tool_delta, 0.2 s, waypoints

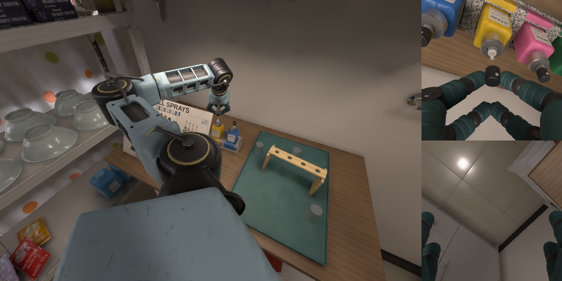R 514 246 -162, 0 100 0, -22 0 98, 112, tips 19 -66 131, 19 66 131, -19 66 131, -19 -66 131. L 34 409 614, 3 90 43, -100 1 5, 10, tips 19 14 130, 19 -13 131, -19 -6 130, -19 4 130. Base. Head 77 45. Camera 600, 0 70 71, 100 0 0

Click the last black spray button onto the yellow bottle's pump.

R500500500500500500500t500500500i500500500m500500500r500500500 L498501506495500492490t500491496i500514493m500514492r500486492 B500500500
